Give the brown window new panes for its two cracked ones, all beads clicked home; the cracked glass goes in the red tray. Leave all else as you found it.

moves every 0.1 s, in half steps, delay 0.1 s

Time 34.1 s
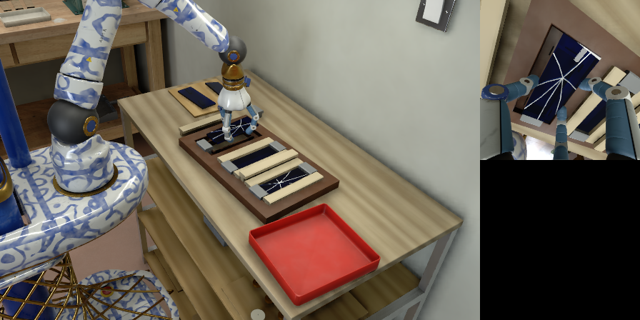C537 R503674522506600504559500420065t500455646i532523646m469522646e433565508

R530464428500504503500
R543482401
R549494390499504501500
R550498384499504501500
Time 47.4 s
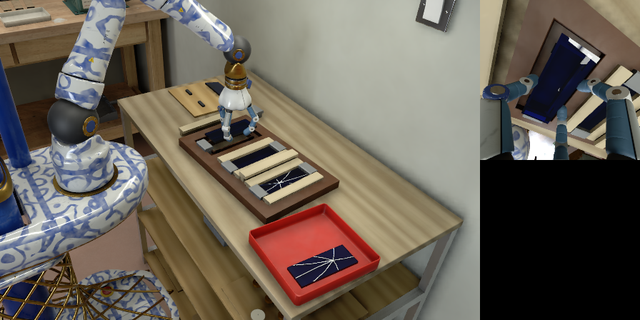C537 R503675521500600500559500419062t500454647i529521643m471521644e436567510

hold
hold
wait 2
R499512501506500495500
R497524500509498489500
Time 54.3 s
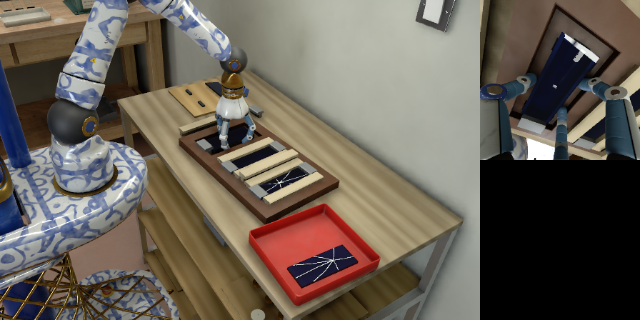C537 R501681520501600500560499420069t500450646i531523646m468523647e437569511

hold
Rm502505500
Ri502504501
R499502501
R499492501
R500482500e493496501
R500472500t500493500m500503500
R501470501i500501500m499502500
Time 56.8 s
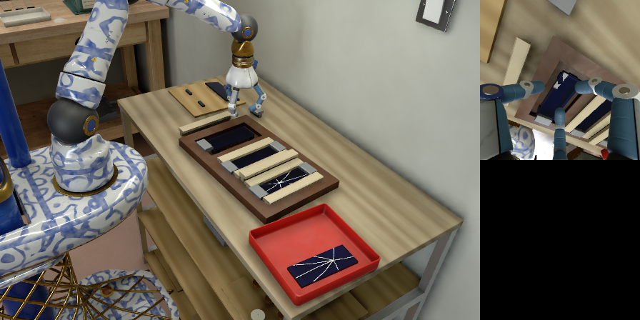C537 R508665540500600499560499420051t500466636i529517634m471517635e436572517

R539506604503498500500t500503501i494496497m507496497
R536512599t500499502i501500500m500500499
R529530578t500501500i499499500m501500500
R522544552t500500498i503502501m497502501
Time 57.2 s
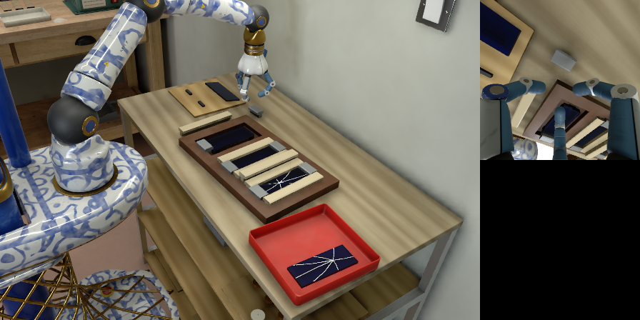C537 R516666560500600499561499420045t500467635i526515633m474515633e446587528

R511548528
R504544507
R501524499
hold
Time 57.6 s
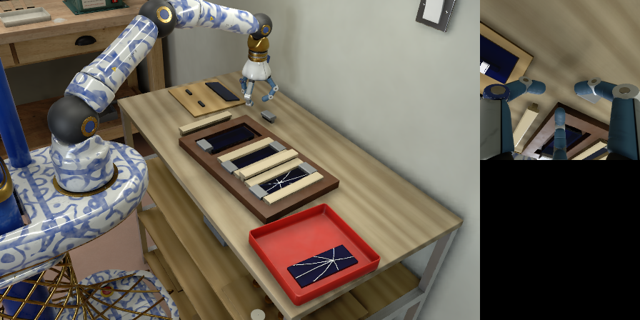C537 R520676570500600500561500420049t500467634i528516633m472516634e451596531

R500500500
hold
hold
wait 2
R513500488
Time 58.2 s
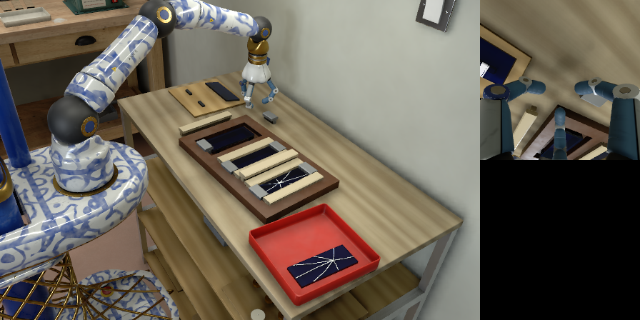C537 R520677570500600500561500420049t500467634i528516633m472516634e450596531

R528500478
R539500468500502500500
R545500463
R540500467500502500500
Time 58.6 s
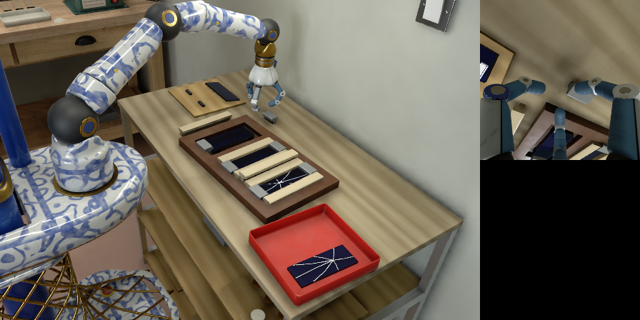C537 R526677565500600500560500420049t500467634i528516633m472516634e454598530

R530500476
R513500488
R504498496
hold
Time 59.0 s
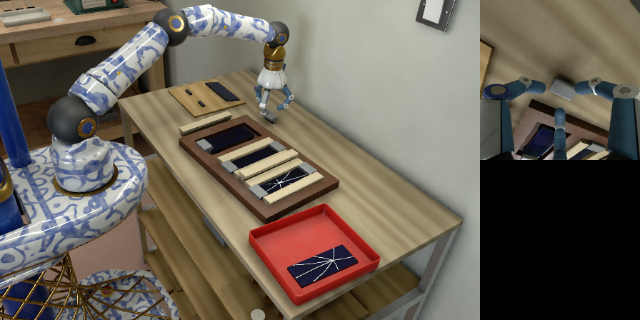C537 R532677560500600500559500420049t500467634i528516633m472516634e459600527

hold
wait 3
R500514500
R499528501
R499530501
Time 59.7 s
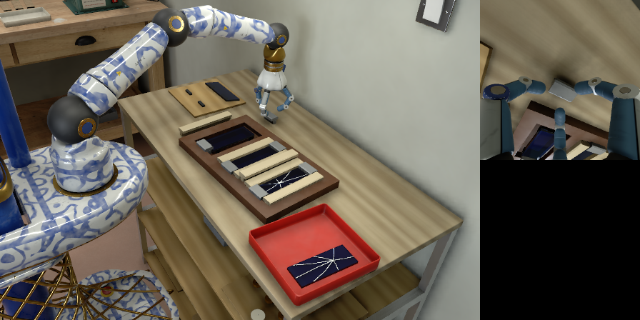C537 R532679560500600500559500420049t500467634i528516633m472516634e459600527

R499522499
R500512497
hold
R500500500
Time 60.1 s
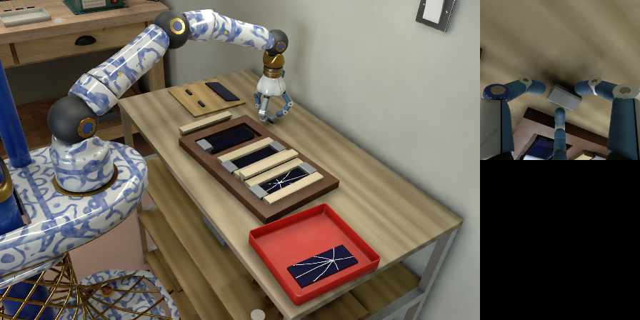C537 R532683560500600500559500420049t500467634i528516633m472516634e459602528

hold
Rt500503499i498498499m502499499
Rt500508499i493496499m507496499
Rt500511499i490494499m510494499
Ri489494500m510494500
Rt500506500i496498500m505497500
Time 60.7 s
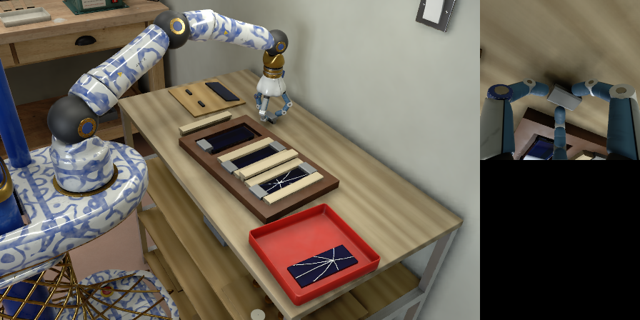C537 R532683560500600500559500420036t500475633i523513633m477513633e459602528

Rt500501499i498499499m502499499
Rt500504496i494497495m506497495
Rt500507495i490494493m510495493
Rt500508496i488494493m512494493
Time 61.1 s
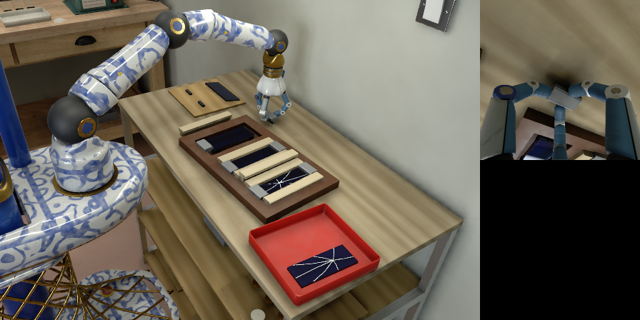C537 R532683560500600500559500420030t500478633i521511633m480511633e459602528

Rt500507497i488494493m512494493
R500498500t500506497
R500490500e496500504
R500480500i488495493
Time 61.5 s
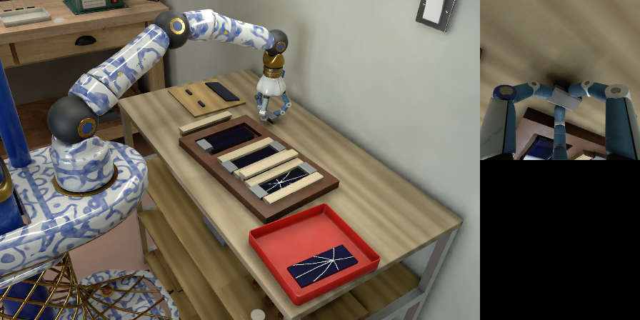C537 R532683560500600500559500420029t500479632i521511633m480511633e459602528

R500464500
R500448497
R492442488
R482444476
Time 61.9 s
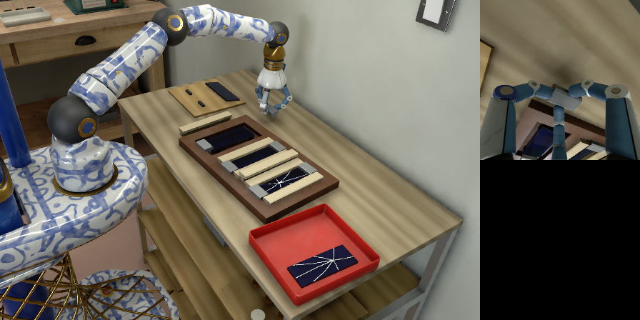C537 R532676560500600500559500420028t500479631i520511633m480510632e458599527

R461462447t500505498m513497493
R443482417
R436500407
R442518416
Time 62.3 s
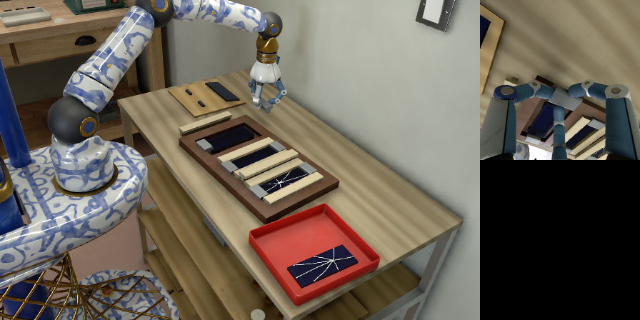C537 R523668549500600501559500420028t500480631i521511633m480510632e449584523

R463534450t500504498i487495492m513497493
R487540482
R499528496
hold
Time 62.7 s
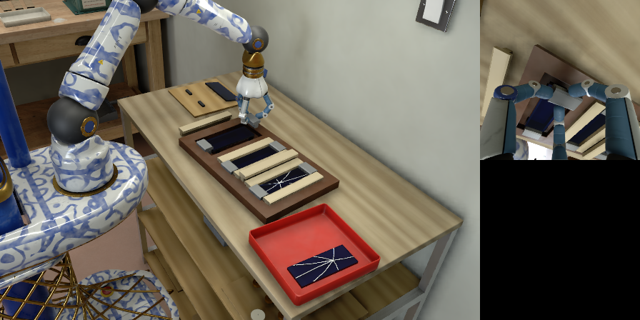C537 R515673537500600501559500420028t500480631i521511633m480510632e444577519

hold
Rt500504499m514498493
hold
Rt500503499
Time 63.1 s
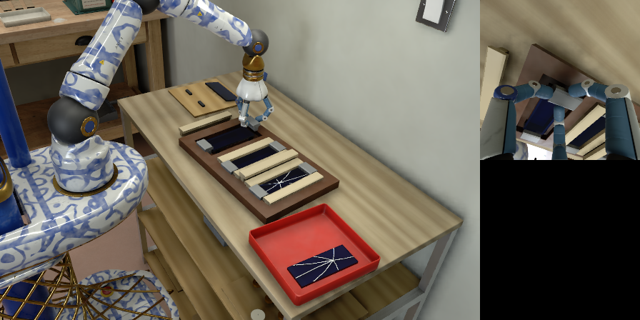C537 R515675537500600500559500420028t500480631i521511633m480510633e444577519

Ri486496492m514498492
hold
hold
R499506501495504497500
R498514504490506495500
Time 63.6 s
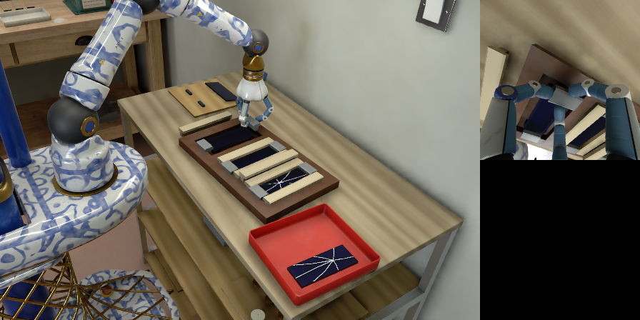C537 R515675537500600500559500420028t500480632i521511633m480511632e444577519

R498516504492504497500
R500516500
R500514500
R500514500t500502499
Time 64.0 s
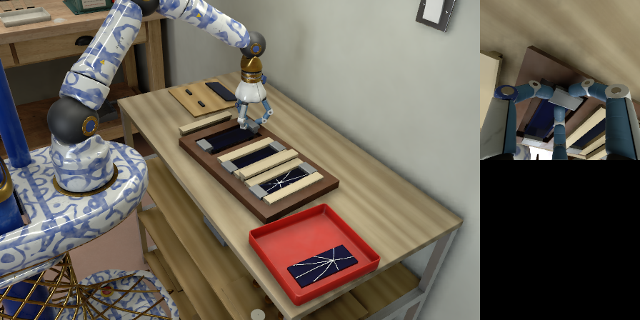C537 R515678537502600495557495418028t500480632i521511633m480511632e443580522

hold
Ri486496491
Ri485497491
hold
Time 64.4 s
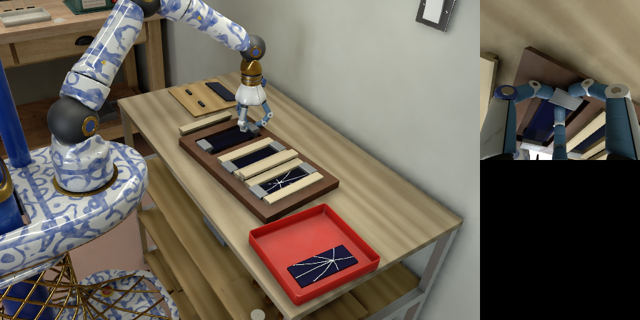C537 R515680537502600495557495418028t500480632i521511632m480511632e444581523

R500500500t500501500i489497494m510497495
Ri496499498m504499498
Rt500499500i501500500m500501500
Rt500499500i501501500m499501500
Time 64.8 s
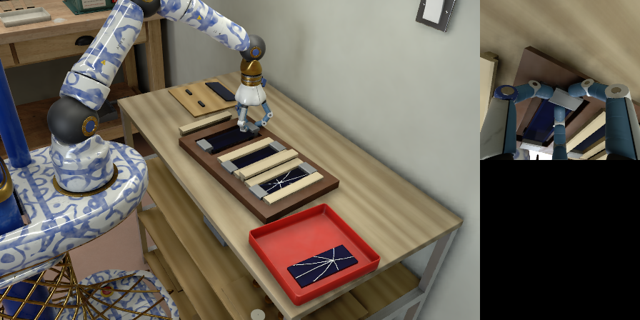C537 R515680537502600495557495418028t500480632i521511632m480511632e444581523

Rt500498500i502501500m498501500
Rt500497500i502501500m497501500
Rt500493500i505503500m495503500
Rt500490501i507505502m493504501
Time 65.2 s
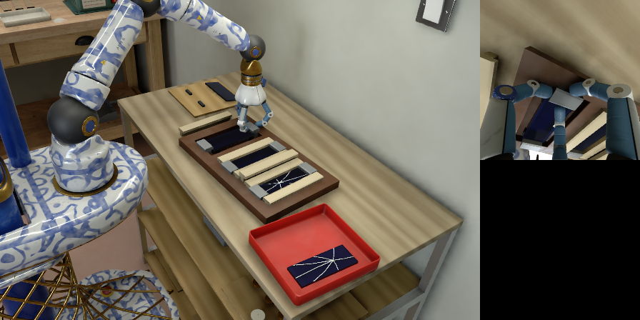C537 R515680537502600495557495418032t500478632i523512633m478512633e444580523

Ri505504501
hold
R500498500t500498501
R500488500
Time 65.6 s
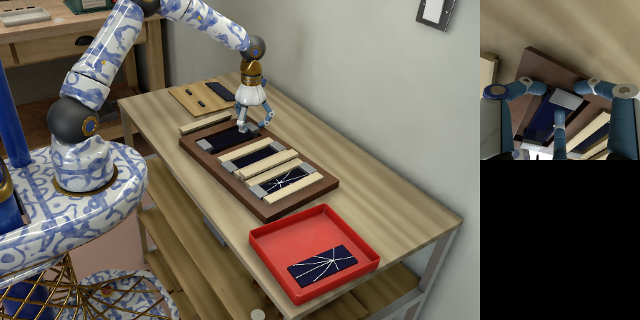C537 R515680537502600495557495418048t500468633i529516634m472516633e443581523

R500474497e490494498
R501458492
R505450482
R515460447501500501500
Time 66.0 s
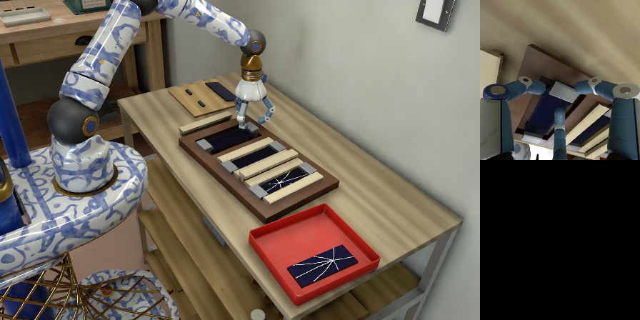C537 R515675537502600495557495418049t500467634i529516634m472516634e442579522

R522476414504500502500
R526486394
R527492388501498501500
R528496387503498503500
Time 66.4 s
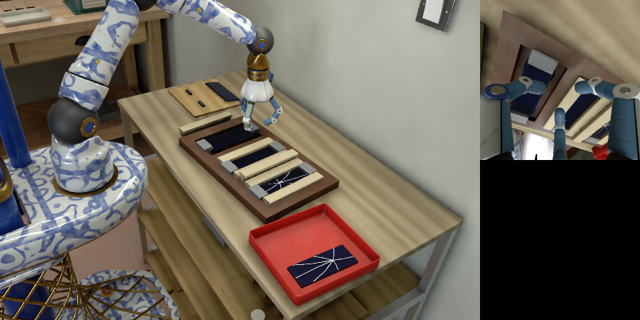C537 R519669520502600497557497418049t500467634i529516634m472516634e444573513

R530498386
R528500393503500500500
R523504405503498500500
R517512429
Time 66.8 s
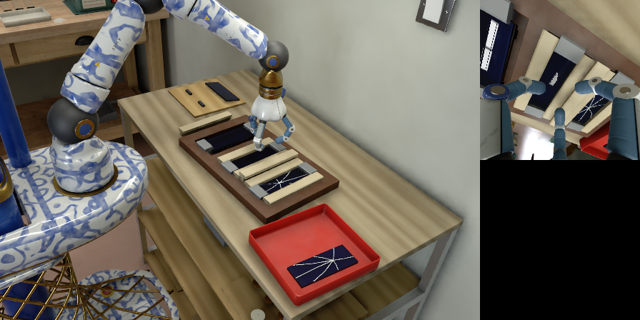C537 R525668495500600499558499419049t500467634i529516634m472516634e451572503

R511516455500500500500
R506510479
hold
hold
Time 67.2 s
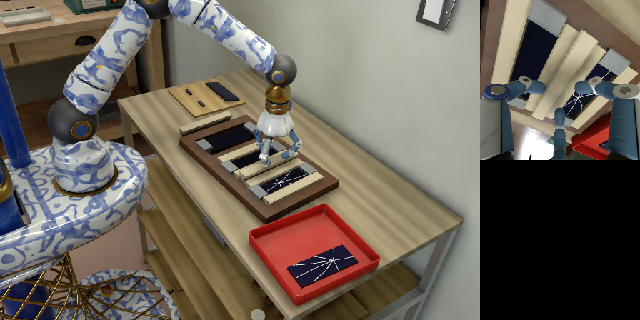C537 R528671484500600500559500419049t500467634i529516634m472516634e456573499

hold
hold
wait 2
R500514500
R500528500
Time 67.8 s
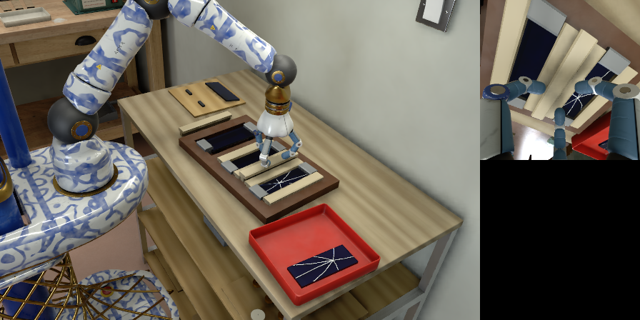C537 R528671484500600500559500419049t500467634i529516634m472516634e456573499

R500530500
R500524500
R500514500
hold
